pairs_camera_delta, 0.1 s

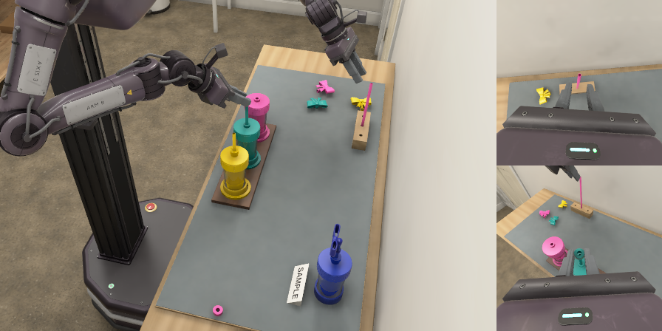R -13 -169 1274, 71 24 66, 39 65 -65, 19. L 308 -251 1393, 56 74 37, -42 64 -64, 28. Base. Camera 1823, 1 -71 -71

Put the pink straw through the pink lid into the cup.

R: position x=+0 y=+3 z=+2 rotation rx=-0.1 ry=+0.0 rz=+0.0 grip=-8 | base forward=+0 left=+0 turn_left=+0.0
